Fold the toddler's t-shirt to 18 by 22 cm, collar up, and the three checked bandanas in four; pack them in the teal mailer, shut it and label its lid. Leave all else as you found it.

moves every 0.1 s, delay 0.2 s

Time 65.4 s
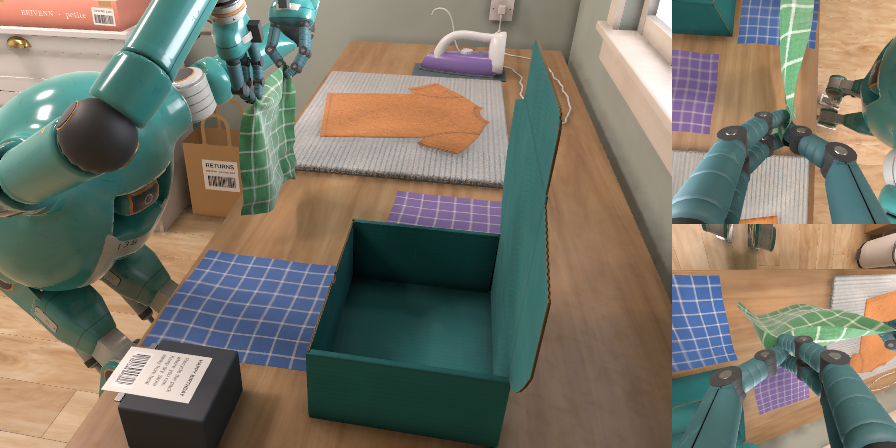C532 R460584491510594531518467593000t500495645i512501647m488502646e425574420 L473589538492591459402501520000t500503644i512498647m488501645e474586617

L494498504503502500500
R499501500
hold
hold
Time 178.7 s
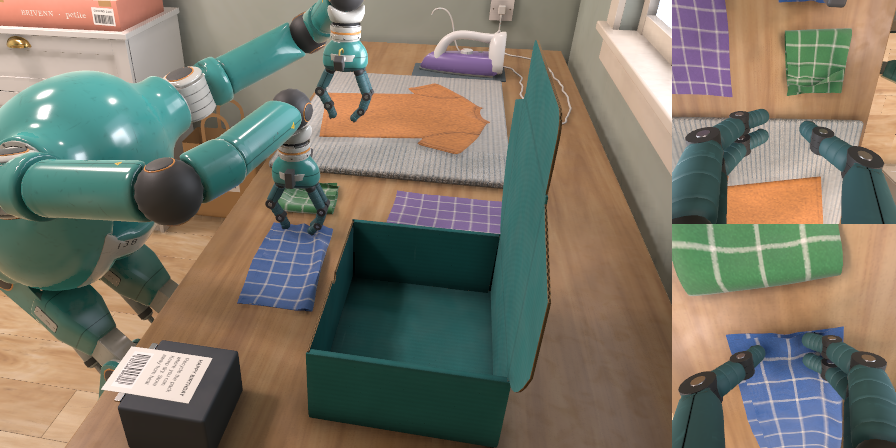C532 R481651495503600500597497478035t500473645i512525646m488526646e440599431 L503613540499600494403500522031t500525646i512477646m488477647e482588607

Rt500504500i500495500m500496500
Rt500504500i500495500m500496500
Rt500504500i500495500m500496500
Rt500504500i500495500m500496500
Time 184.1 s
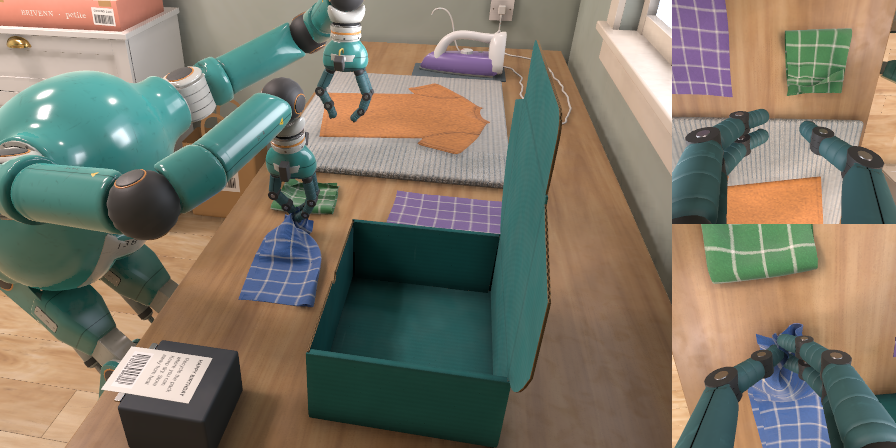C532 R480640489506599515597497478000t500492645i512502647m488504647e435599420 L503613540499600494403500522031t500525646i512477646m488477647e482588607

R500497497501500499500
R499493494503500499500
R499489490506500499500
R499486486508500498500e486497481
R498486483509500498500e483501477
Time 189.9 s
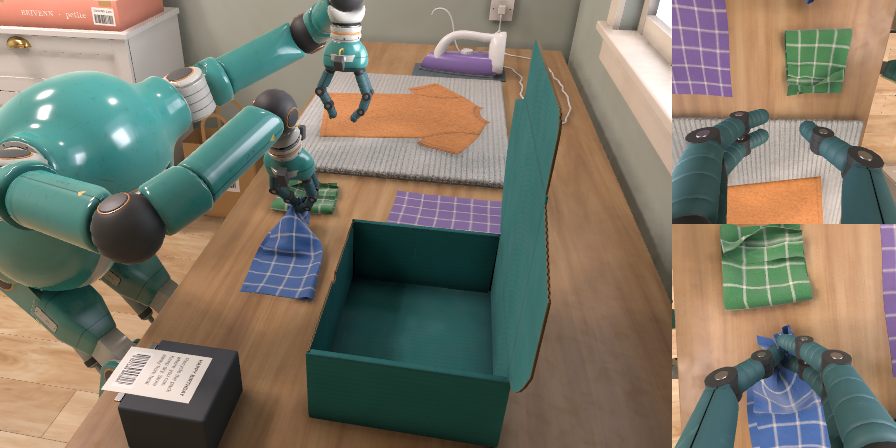C532 R481640496511593536597498477000t500492645i512501647m488504647e432604415 L503613540499600494403500522031t500525646i512477646m488477647e482588607

R501518509490500502500
R500513502489500502500
R499508498491500502500
R499504497493500502500e503492508
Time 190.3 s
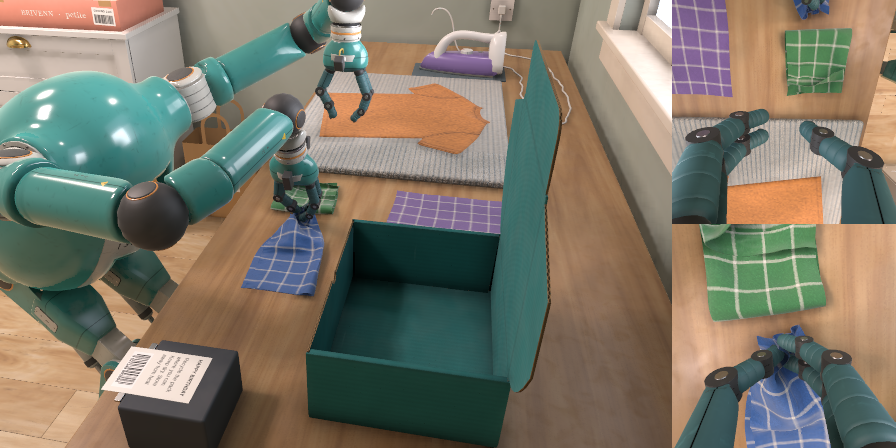C532 R482648499508597523597497477000t500492645i512502647m488504647e437603423 L503613540499600494403500522031t500525646i512477646m488477647e482588607

hold
R500500499
hold
hold
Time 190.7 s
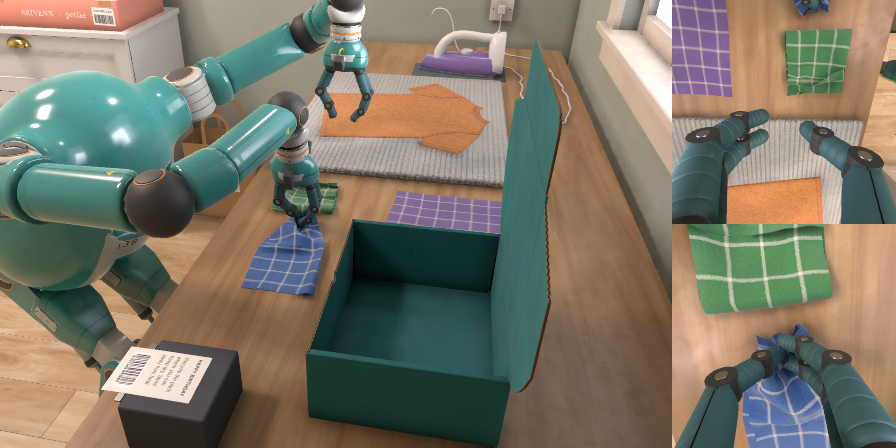C532 R481649498507598517597497477000t500492645i512502647m488504647e438601425 L503613540499600494403500522031t500525646i512477646m488477647e482588607

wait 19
R500502501495500501500
R500503503490500502500
R501504504488500502500
R501504503489500502500
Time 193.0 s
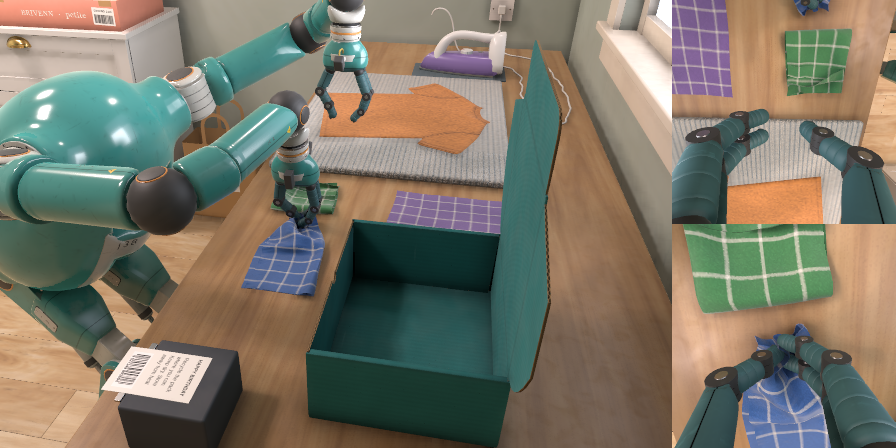C532 R481649499505599510597497478000t500493645i512502647m488504647e440600429 L503613540499600494403500522031t500525646i512477646m488477647e482588607

R500503501493500502500
hold
hold
Rt500528482i500477486m500478487
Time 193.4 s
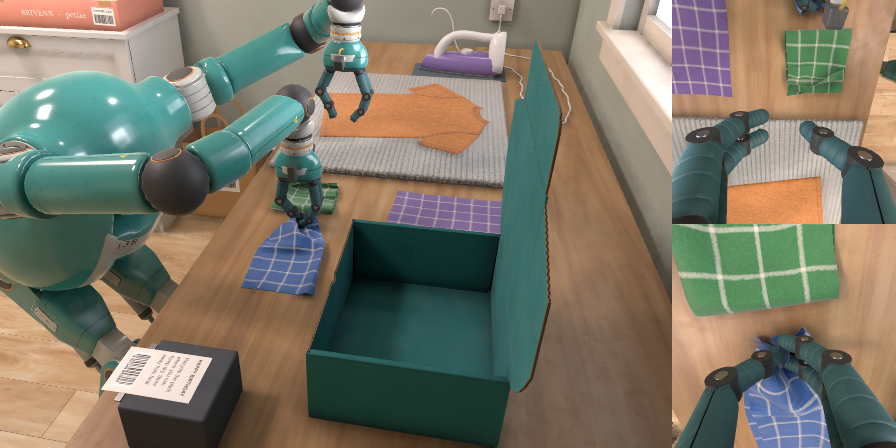C532 R482650499503600499597497478000t500493645i512502647m488504646e442598435 L503613540499600494403500522031t500525646i512477646m488477647e482588607

R500501500t500517489i500488492m500489492
Rt500494499i500511499m500510499
Rt500477501i500521500m500523500
Rt500473502i500529500m500527501
hold
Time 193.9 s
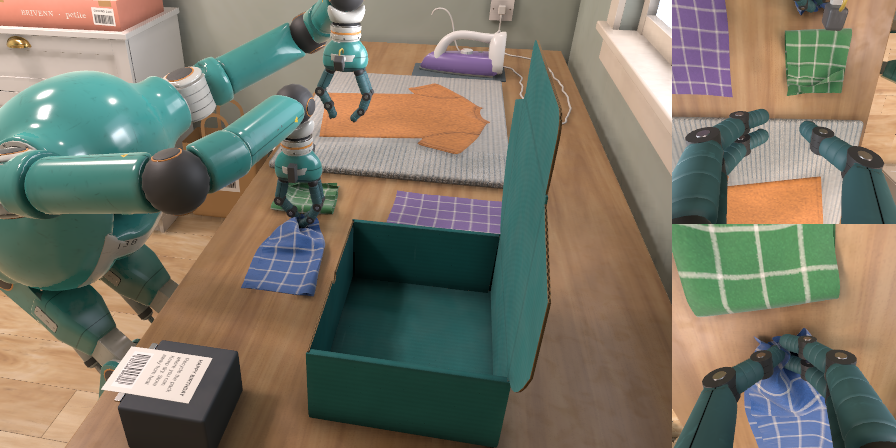C532 R482650499503600499597497478007t500487644i512510646m488512645e442598435 L503613540499600494403500522031t500525646i512477646m488477647e482588607

Rt500492500i500512500m500510500
Rt500498500m500503500
hold
hold
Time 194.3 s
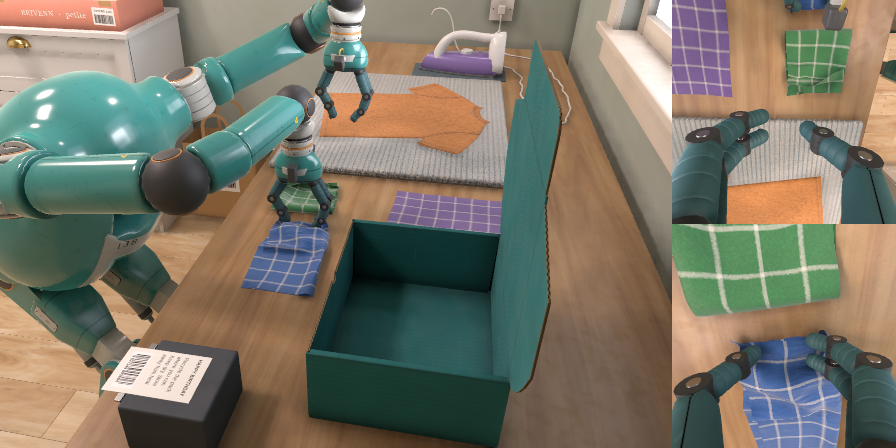C532 R482650499503600499597497478045t500468646i512531647m488531646e442598435 L503613540499600494403500522031t500525646i512477646m488477647e482588607

Ri500501501
hold
Ri500501501
hold
Rt500499501i500502500
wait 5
Rt500498500
hold
hold
hold
hold
R500498500i500501500
R500496500t500501500i500499500
R500491499
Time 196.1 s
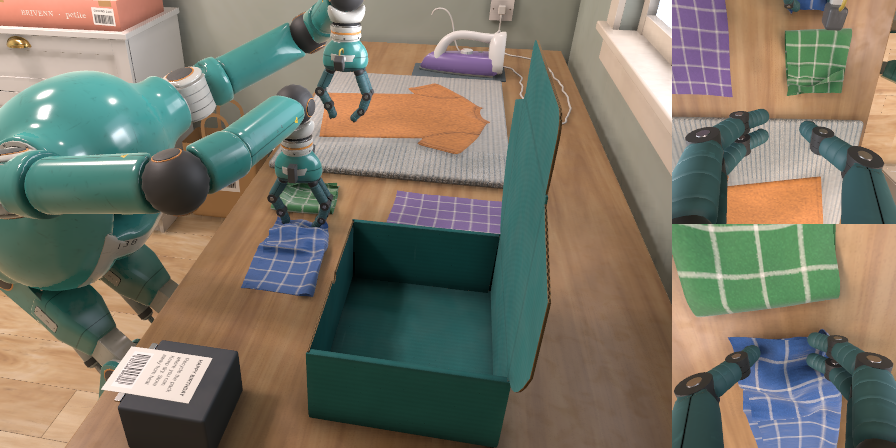C532 R482650499503600499597497478048t500467646i512532647m488531646e442598435 L503613540499600494403500522031t500525646i512477646m488477647e482588607

R499485497
R497478494
R496476492
R497485494
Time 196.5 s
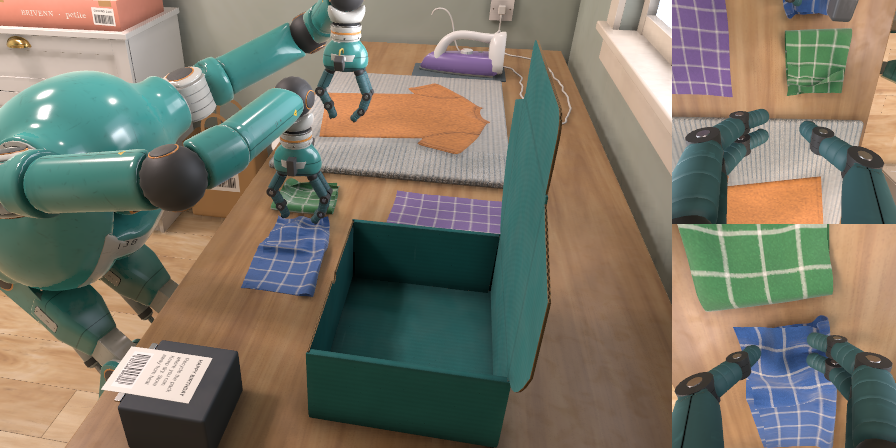C532 R481644498503600499597497478046t500468646i512531647m488531646e441595434 L503613540499600494403500522031t500525646i512477646m488477647e482588607

R499495498
hold
hold
R499499501500497500500t500505500i500495500m500497501 L501501499501497500500t500502500i500497500m500498500
R497498501500493500500t500506500m500496501 L502502499501493500500
